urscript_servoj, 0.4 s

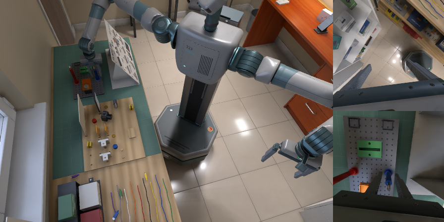R joints 64 108 -97 115 -97 58 149, 263 -649 821, -1 0 -100, -64 77 0, 46. L joints 145 84 -129 113 101 -102 29, 433 532 1089, 0 0 -100, 0 -100 0, 128. Torso joints 707. Base. Camera 930 214 1928, -49 -23 -84, -48 87 5
servoj([1.1256, 1.8819, -1.6989, 2.0052, -1.6926, 1.0179, 2.6028]) # right
rq_move(163) # right
servoj([2.5314, 1.4576, -2.2520, 1.9753, 1.7697, -1.7859, 0.5044]) # left
rq_move(0) # left
set_torso([0.707])
set_base([0.000, 0.000, 0.0000])

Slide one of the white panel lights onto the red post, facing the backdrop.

servoj([1.1400, 1.9472, -1.5632, 2.0522, -1.6188, 1.1530, 2.5692]) # right
set_base([0.000, 0.000, 0.0003])
